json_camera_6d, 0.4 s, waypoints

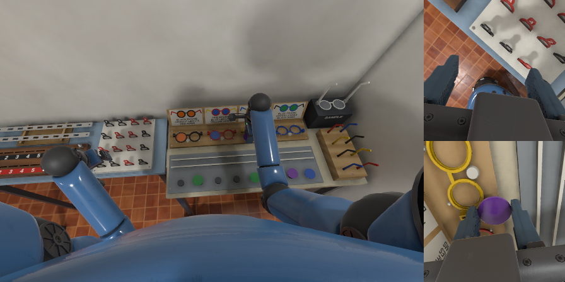R 165 -22 860, 0 48 88, 7 88 -48, 45. L -420 86 686, -22 17 96, 81 -51 28, 94. Base. Camera 801, 0 -47 -88
{"right": {"position": [0.165, -0.022, 0.860], "rotation": [0.998, -0.060, 0.035, 0.070, 0.875, -0.478], "gripper": 0.045}, "left": {"position": [-0.420, 0.086, 0.686], "rotation": [-0.538, -0.843, 0.021, 0.813, -0.512, 0.275], "gripper": 0.094}, "base": [0.000, 0.000, 0.000]}

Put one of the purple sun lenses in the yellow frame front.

{"right": {"position": [0.178, -0.057, 0.885], "rotation": [0.997, -0.062, 0.034, 0.071, 0.878, -0.473], "gripper": 0.040}, "left": {"position": [-0.420, 0.086, 0.686], "rotation": [-0.538, -0.843, 0.022, 0.813, -0.512, 0.276], "gripper": 0.094}, "base": [0.000, 0.000, 0.000]}
